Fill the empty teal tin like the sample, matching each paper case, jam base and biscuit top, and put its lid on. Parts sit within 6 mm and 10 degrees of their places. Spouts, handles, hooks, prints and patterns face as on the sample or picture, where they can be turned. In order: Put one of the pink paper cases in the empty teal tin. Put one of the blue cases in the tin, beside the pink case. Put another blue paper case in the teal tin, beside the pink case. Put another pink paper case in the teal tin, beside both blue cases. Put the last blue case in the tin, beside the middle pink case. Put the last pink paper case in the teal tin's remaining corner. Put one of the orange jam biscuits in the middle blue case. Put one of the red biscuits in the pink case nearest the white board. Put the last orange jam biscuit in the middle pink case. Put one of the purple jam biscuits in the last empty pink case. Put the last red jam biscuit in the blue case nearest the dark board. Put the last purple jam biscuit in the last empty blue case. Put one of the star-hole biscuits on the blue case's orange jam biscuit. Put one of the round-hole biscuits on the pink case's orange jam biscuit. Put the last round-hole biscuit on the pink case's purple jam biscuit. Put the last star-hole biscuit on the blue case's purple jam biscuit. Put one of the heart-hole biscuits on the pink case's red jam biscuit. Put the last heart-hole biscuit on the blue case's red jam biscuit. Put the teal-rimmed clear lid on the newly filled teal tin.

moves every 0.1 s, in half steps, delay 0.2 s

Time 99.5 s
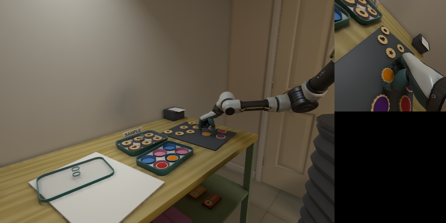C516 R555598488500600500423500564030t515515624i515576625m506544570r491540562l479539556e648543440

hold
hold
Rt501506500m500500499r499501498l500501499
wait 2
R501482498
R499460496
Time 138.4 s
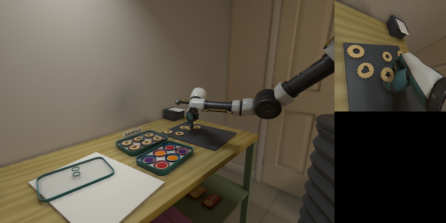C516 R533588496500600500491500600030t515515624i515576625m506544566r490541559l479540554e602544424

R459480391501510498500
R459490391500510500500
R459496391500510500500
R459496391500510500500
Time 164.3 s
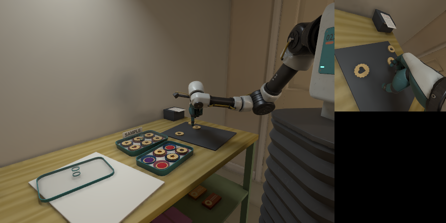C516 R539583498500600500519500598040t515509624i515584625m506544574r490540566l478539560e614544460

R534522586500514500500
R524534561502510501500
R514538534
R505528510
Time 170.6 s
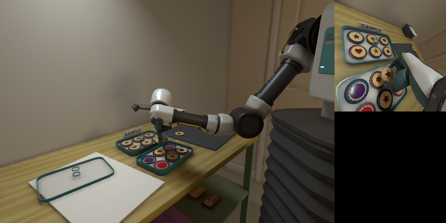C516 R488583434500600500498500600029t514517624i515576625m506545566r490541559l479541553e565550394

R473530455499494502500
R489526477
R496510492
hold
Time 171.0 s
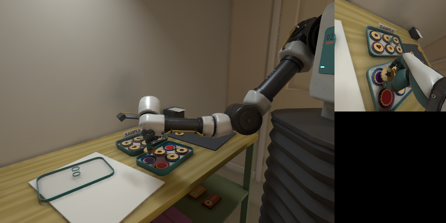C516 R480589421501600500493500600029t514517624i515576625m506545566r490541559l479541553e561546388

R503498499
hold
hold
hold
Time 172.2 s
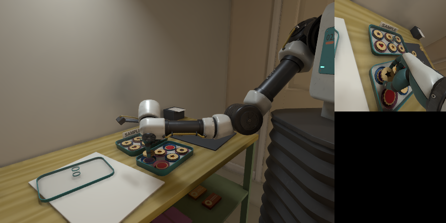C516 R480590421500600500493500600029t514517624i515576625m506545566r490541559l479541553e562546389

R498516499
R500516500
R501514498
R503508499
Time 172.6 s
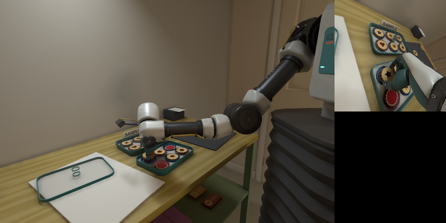C516 R479593422500600500494500600029t515517625i515576625m506545566r490541559l479541553e561546389

R503502499
hold
hold
hold
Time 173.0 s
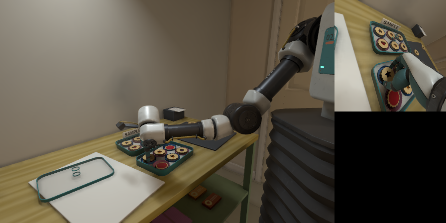C516 R479595422500600500494500600029t515516625i514577625m506545566r490541559l479541553e561546389

Rt500503500i500497500
Rt499500500i500499500
Rt500498500i500502500
Rt500496500i500504500
Rt500492500i500508500m500499502r500500502l500500501
Rt500494500i500506500m500499505r500499504l500499504
Rm500500506r500499505
Rt501500499m500500505r500499504l500500503
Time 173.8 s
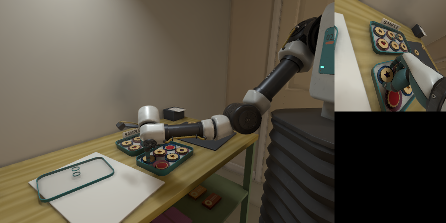C516 R479595422500600500494500600038t514511625i514583625m506544567r490541560l478541554e561546389

R501486498m500500504l500500502
R501466498i501500500r500500502
R508450509500502500500l501499502
R521444530500506500500
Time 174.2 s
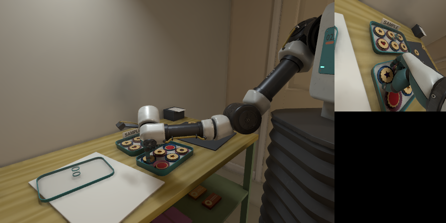C516 R479594422500600500494500600039t515510624i514584625m506544573r491540565l478540558e561546389

R537452559500510500500
R548466584500512500500
R557482600501514498500
R558490604501516498500
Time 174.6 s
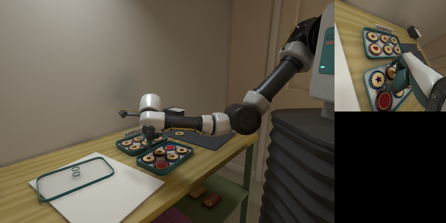C516 R484584430500600500499500600039t515510624i515584625m506544574r491540566l479539559e564549395

R558496602500516500500
R559496600502516501500
R560496603502516501500
R558494602500516500500
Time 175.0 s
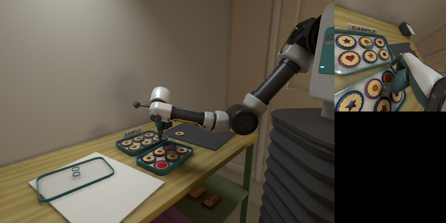C516 R495583452500600499509501600039t515510624i515584625m506544574r491540566l479539559e570554410

R558496602500518500500
R558496602501518498500
R558496602501516498500
R560494603500516500500
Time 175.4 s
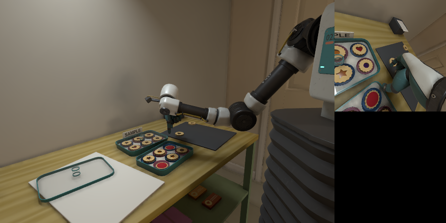C516 R507583474500600500522500598039t515510624i515584625m506544574r491540566l479539559e578554428

R560494603502516501500
R559496600502516501500
R559496600500516500500
R558494602500516500500
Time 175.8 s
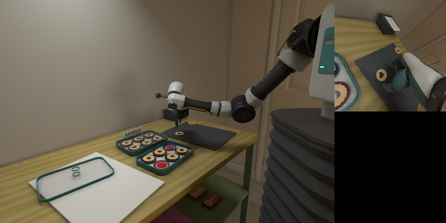C516 R519583496500600500533500595039t515510624i515584625m506544574r491540566l479539559e586549445

R558496602502516501500
R556496601502516501500
R557502600500516500500
R556512597500516500500
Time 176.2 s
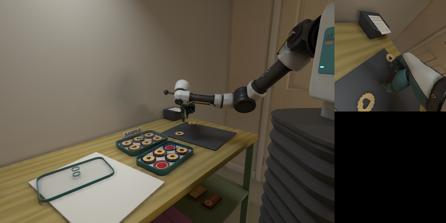C516 R531583517500600500543500590039t515510624i515584625m506544574r491540566l479539559e593542458

R547526579503512499500
R531538551503508499500
R516538522
R505522504
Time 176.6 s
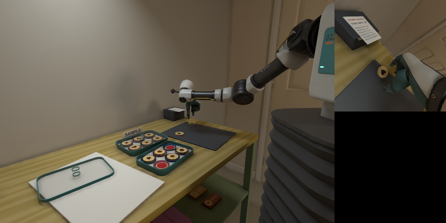C516 R541587536500600500552500585039t515510624i515584625m506544574r491540566l479539559e591536462

R501506498
R501500496
hold
hold
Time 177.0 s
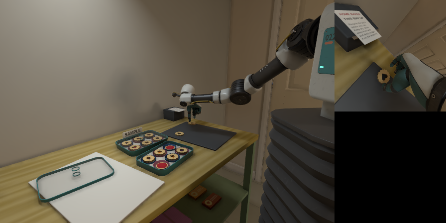C516 R542592538500600500553500585039t515510624i515584625m506544574r491540566l479539559e589537461

hold
hold
R501494496
hold
R501494496
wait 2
R501506496
R501514496
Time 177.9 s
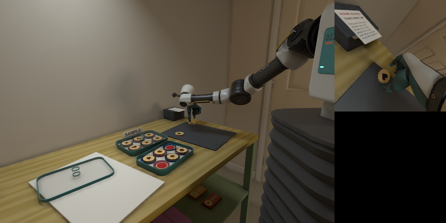C516 R542592538500600500553500585039t515510624i515584625m506544574r491540566l479539559e589537461

R501520496
R501520496
R501518496
R501510496
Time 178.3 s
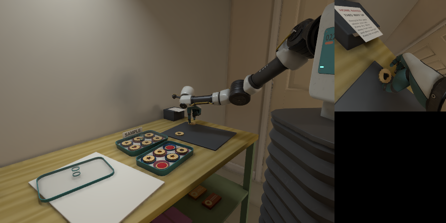C516 R542596538501600500553500585039t515510624i515584625m506544574r491540566l479539559e587537459

R501502496
R501498496499502502500
hold
R503496497500500500500
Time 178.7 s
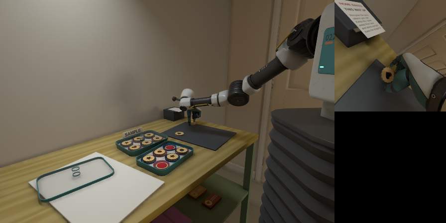C516 R542598538500600500553500585039t515510624i515584625m506544574r491540566l479539559e585537458

Rt500499501
hold
Rt500511500i500489500
R501496496t500504500i500495500m500500499
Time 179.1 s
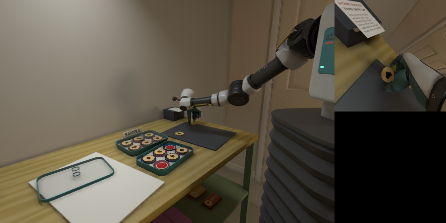C516 R542598538500600500553500585039t515510624i515584625m506544574r491540566l479539559e586537458

Rt500506499i500495500m500500497r500500497l500500498
Rt500506499i500495499
Rm500500497l500500497
Rt500506500m500500497r499500497
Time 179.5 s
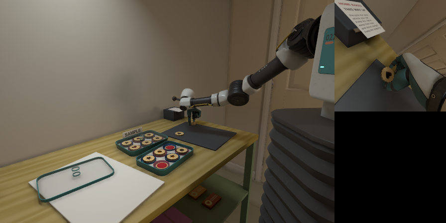C516 R542598538500600500553500585031t515515624i515578625m506544572r491540564l479539558e585537458

Rt501506500i501495500m500500497l500500498
Rm500500497r500500497l500501498
Rt501507499m500500497r500501498l500501498
R503498497i500494499
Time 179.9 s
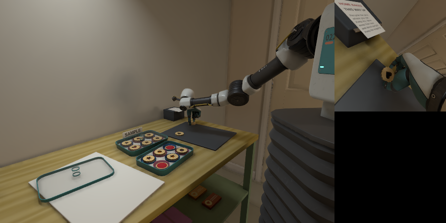C516 R542598538500600500553500585029t515516624i515577625m506544569r490540561l479540555e585537458

R503500497
R503502497r500501499
hold
hold
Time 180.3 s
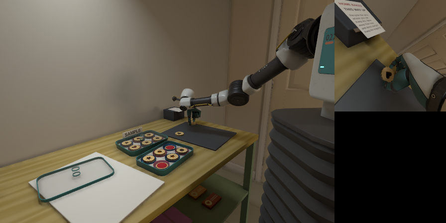C516 R542598538500600500553500585029t515516624i515576625m506544566r490541559l478541554e585537458

R501482496
R501460496
R499434491502494501500
R496426480500486500500
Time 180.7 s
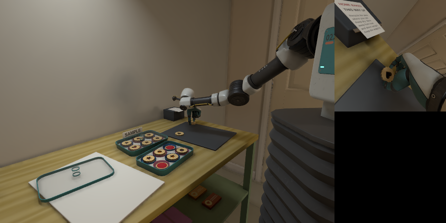C516 R542595538500600500553500585029t515516624i515576625m506544566r490542559l478540554e587537459

R491436465500476500500
R486456453500466500500
R483478446500462500500
R481490445500460500500
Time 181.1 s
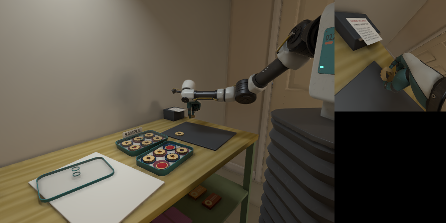C516 R540583532500600500539500592029t515516624i515576625m506544566r490542559l478540554e600537465

R481496445498458499500
R480496447498460499500
R480496447500460500500
R480498447500460500500
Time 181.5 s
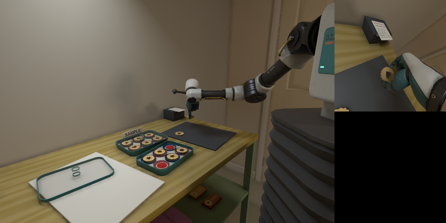C516 R536582521500600500511500599029t515516624i515576625m506544566r490542559l478540554e610536467

R481498445499458502500
R479496444497460501500
R479496444500460500500
R478498446500460500500
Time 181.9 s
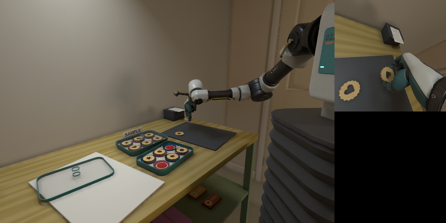C516 R532582510500600500482500598029t515516624i515576625m506544566r490542559l478540554e617535468

R480498447500458500500
R480496447498458499500
R480496447498460499500t500507500l500500499
R480498447500460500500
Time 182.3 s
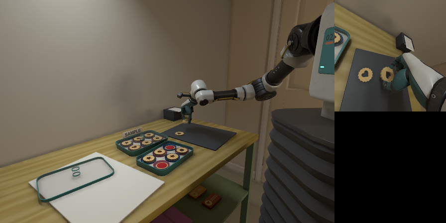C516 R528582499500600500454500589029t515516624i515576625m506544566r490542559l478540554e620535468

R479498444499460502500
R479498444499460502500
R480498447500460500500
R478496446500458500500
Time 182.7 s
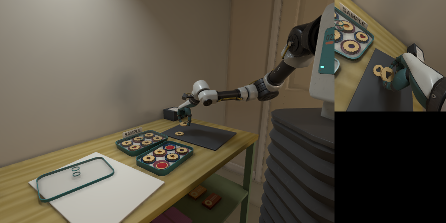C516 R523582489500600500431500572029t515516625i515576625m506544566r490542559l478540553e622535467

R478496446500460500500
R478498446500460500500
R478498446500460500500
R479496444498460499500
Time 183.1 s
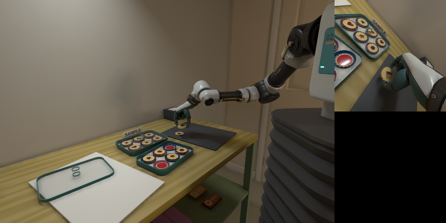C516 R519582478500600501413500549029t515516625i515576625m506544566r490542559l478540553e622539465

R479496444498460499500
R481498445499458502500
R480498447499460502500
R480498447500460500500
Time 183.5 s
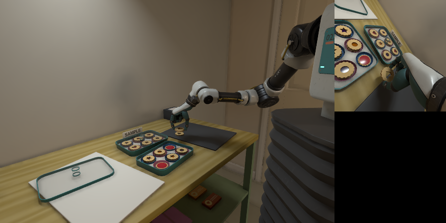C516 R515582467500600500402500522029t515516625i515576625m506544566r490542559l478540553e619543461

R478496446500460500500
R479498444500458500500
R479498444500458500500
R480498447500460500500
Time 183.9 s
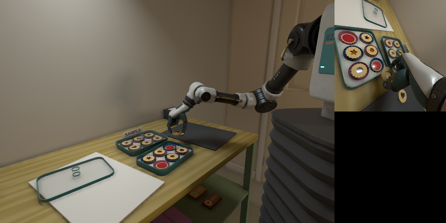C516 R511582456500600500400500493029t515516625i515576625m506544566r490542559l478540553e614548456

R480496447500460500500
R480496447500460500500
R479496444500458500500
R481498445500460500500
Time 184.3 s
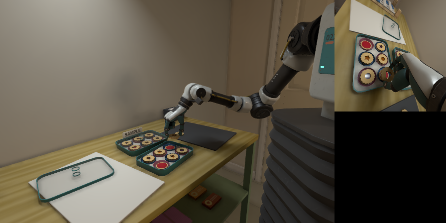C516 R507582445500600500407500464029t515516625i515577625m506544566r490542559l478540553e606552449

R480498447500460500500
R480496447500460500500
R480496447500460500500
R481496445500460500500
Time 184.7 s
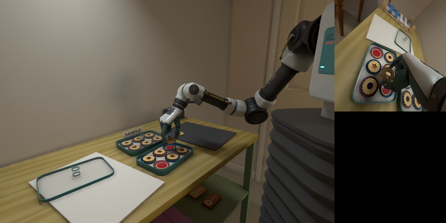C516 R502582434500600500421500439029t515516625i515577625m506544566r490542559l478540553e596556441

R480496447500460500500
R480496447500460500500
R482498447500460500500
R483498446500460500500
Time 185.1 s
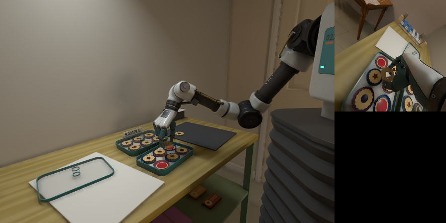C516 R498582423500600500442500419029t515516625i515577625m506544566r490542559l478540553e584556431

R482504447500460500500t499507499i501494500
R483510452500464500500
R489522463500472500500
R494528475500482500500
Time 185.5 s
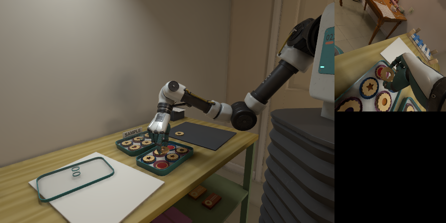C516 R494584413500600500467500406029t514517624i515577625m506544566r490542559l478540553e574554421

R498522489
R499510496
R503502499
Rt502506499
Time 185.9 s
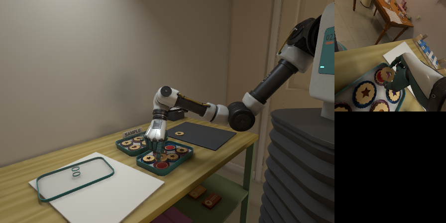C516 R493589410500600500475500403029t513517624i516577625m506544566r490542559l478540553e571553417

hold
hold
hold
hold
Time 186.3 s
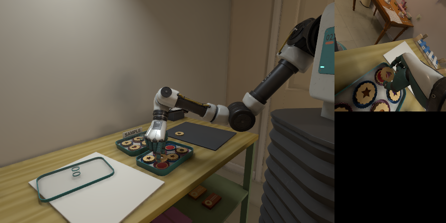C516 R493589410500600500474500403029t515517624i516577625m506544566r490542559l478540553e572553417

R502498501
hold
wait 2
R503504499500502500500
R503512499500504500500
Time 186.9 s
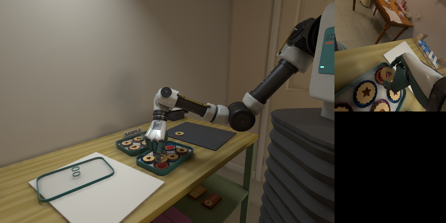C516 R493589410500600500474500403029t515517624i516577625m506544566r490542559l478540553e572553417

R503520499500504500500
R503520497502504501500
R501514496
R501508496
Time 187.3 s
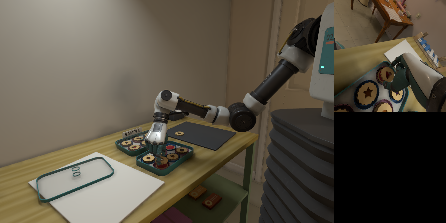C516 R493593410500600500472500404029t515517624i516577625m506544566r490542559l478540553e573554417

hold
hold
R503496499
hold
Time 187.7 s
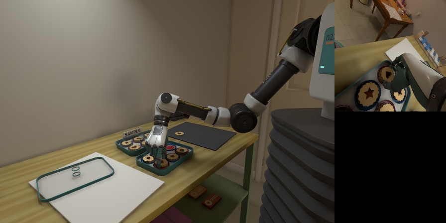C516 R493595410500600500471500404029t515517624i516577625m506544566r490542559l478540553e573554417

hold
Rt501503500i500497500
Rt500501500i500499500
Rt500498500i500502500
Rt500496500i500504500
Rt500494500i500506500m500500502r500500502l500500502
Rm500500505r500500503l501498503
